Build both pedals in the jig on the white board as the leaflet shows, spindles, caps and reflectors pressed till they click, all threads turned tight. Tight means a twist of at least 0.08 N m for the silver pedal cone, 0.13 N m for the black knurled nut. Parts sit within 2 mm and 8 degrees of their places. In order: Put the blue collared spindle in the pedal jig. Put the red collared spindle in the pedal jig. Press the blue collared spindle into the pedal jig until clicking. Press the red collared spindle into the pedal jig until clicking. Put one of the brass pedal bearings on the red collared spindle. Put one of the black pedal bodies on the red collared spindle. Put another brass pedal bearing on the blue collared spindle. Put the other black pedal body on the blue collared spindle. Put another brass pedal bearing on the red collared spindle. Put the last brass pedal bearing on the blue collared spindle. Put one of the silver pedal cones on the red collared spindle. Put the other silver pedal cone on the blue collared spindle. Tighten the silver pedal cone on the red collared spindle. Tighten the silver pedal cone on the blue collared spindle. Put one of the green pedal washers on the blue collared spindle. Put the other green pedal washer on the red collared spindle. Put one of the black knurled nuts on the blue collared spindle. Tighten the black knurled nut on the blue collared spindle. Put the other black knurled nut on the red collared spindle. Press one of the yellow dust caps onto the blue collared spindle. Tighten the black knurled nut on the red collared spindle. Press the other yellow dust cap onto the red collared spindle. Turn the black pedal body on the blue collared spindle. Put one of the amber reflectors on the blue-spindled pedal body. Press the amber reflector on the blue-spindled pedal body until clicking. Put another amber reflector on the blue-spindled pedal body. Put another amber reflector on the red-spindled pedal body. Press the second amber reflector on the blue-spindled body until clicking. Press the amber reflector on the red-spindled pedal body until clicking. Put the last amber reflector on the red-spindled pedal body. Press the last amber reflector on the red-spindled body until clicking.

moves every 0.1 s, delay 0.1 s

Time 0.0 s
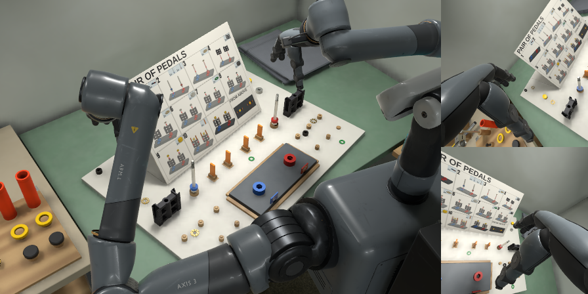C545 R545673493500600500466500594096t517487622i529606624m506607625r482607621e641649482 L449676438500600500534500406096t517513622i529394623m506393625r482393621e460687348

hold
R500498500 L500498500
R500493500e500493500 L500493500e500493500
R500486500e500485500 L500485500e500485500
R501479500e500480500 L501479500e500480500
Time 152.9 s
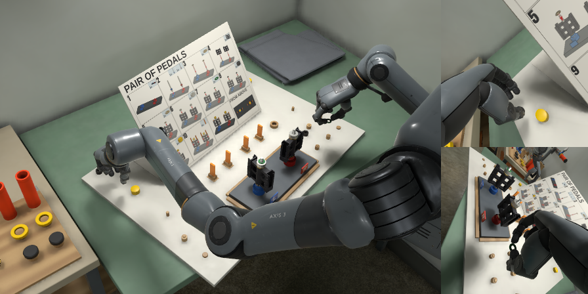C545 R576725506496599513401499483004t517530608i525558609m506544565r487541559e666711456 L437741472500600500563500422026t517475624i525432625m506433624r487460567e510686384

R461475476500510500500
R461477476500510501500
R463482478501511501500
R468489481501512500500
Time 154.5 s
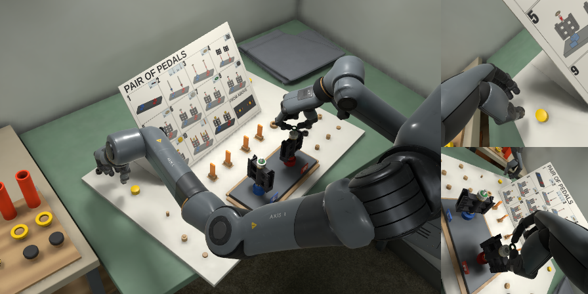C545 R552719492501599516401498514005t518530608i525558609m506544565r487542558e648715459 L437741472500600500563500422026t517475624i525432625m506433624r487460567e510686384

R500506500
R500508500
R500509500
R500506500
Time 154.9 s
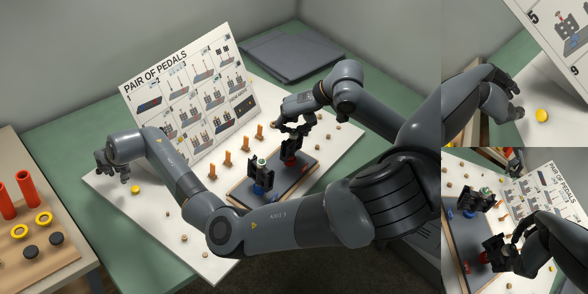C545 R552722492501599516401498514004t518530607i525557609m506544565r487542558e649715458 L437741472500600500563500422026t517475624i525432625m506433624r487460567e510686384

hold
hold
hold
Rt501502499i500498499
R500499500t500499500i500499500
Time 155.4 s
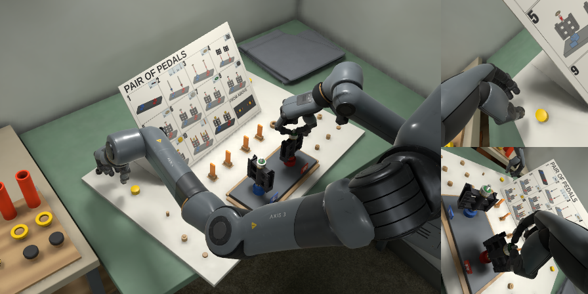C545 R552723492501599516401498514004t518530607i525557609m506544565r487542558e650715457 L437741472500600500563500422026t517475624i525432625m506433624r487460567e510686384

R500498500i500501500
R500498500t500498500i500502500
R500497500t500497500i501506500m500500501r500499501
R500495500t500492500i501511500m500499505r500499505
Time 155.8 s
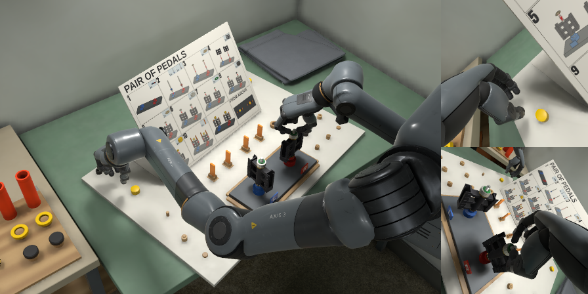C545 R552722492501599516401498514007t518528607i525558609m506544565r487542558e650715458 L437741472500600500563500422026t517475624i525432625m506433624r487460567e510686384

R500491500i501510500m500500506r500498506
R500488500t500497500i501507500m500500506r500499506
R500491500m500500504r500499504
Rm500500503r500500503
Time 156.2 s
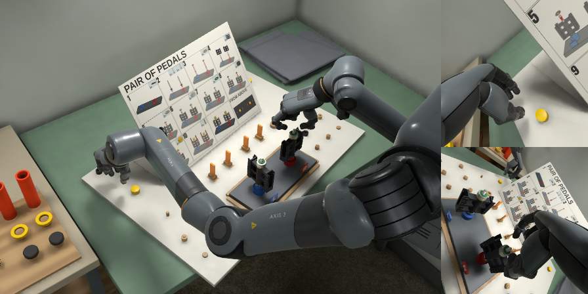C545 R552718492501599516401498514018t517522607i526570609m506544572r487540564e648715459 L437741472500600500563500422026t517475624i525432625m506433624r487460567e510686384

hold
Rm500500501
hold
Rt500498504i500504506m500500505
Rt499489512i501515514m500505523
Rt499475515i502527514m500529543
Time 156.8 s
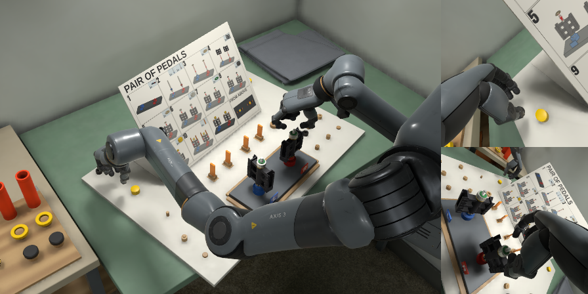C545 R552718492501599516401498514021t517521610i526573613m506544578r487540567e648715459 L437741472500600500563500422026t517475624i525432625m506433624r487460567e510686384

Rt500470510i503529507m500554542
Rt500476503m500551524
Ri501508499m500536506
Rm500516500
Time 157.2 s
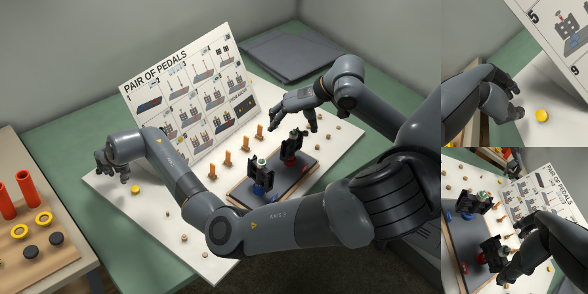C545 R552718492501599516401498514094t517490622i529605624m506596625r487540567e648715459 L437741472500600500563500422026t517475624i525432625m506433624r487460567e510686384

hold
hold
B504500500
B517500500
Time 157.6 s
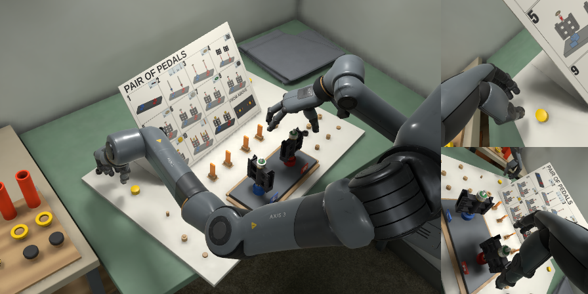C545 R552718492501599516401498514096t517487622i529606623m506607625r487540567e648715459 L437741472500600501563500422026t517475624i525432625m506433624r487460567e510686384

B532500500
R496502503500500499500 B543500501
B546500501
B540500501
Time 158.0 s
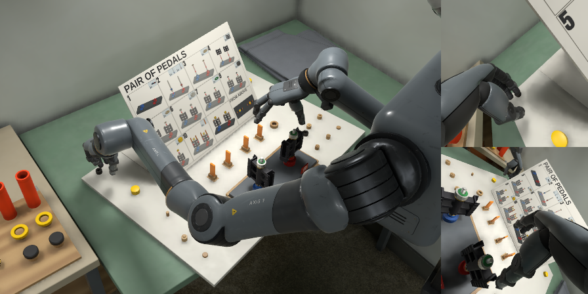C545 R541718501501599516401499514096t517487622i529606623m506607625r487540567e639715467 L427741481500600501563501422026t517475624i525432625m506433624r487460567e501686392

B525500500
hold
hold
hold
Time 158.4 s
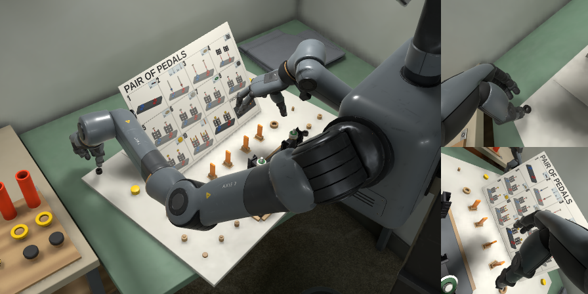C545 R533718508502599515401499514096t517487622i529606623m506607625r487540567e630715475 L419742488500600500563500422026t517475624i525432625m506433624r487460567e492686399

hold
hold
hold
hold
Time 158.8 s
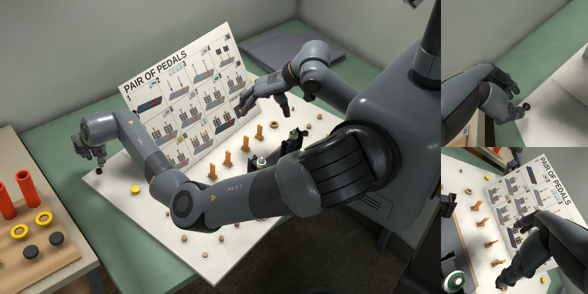C545 R534718507501599516401499514096t517487622i529606623m506607625r487540567e630715474 L420741487500600500563500422026t517475624i525432625m506433624r487460567e492686399

hold
hold
hold
hold
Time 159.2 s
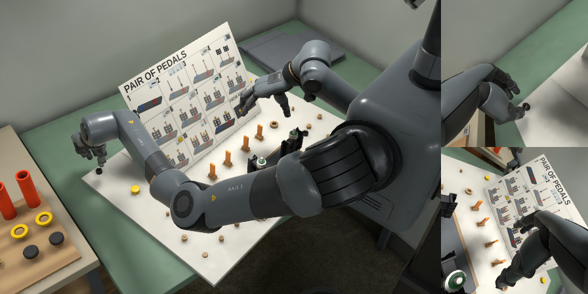C545 R535718507501599516401499514096t517487622i529606623m506607625r487540567e630715474 L420741487500600501563501422026t517475624i525432625m506433624r487460567e492686399

L499509500
L500517500
L501520500
L500519500
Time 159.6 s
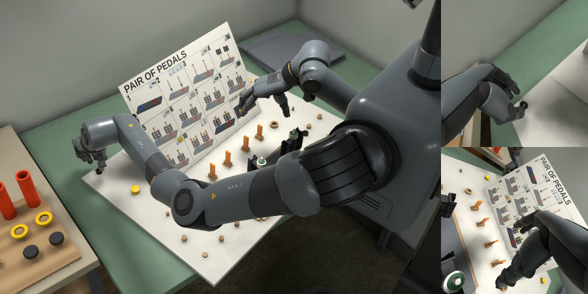C545 R535718507501599516401499514096t517487622i529606623m506607625r487540567e630715474 L420746487500600500563500422026t517475624i525432625m506433624r487460567e493687400

L499516500
L500511500
L501505500
hold
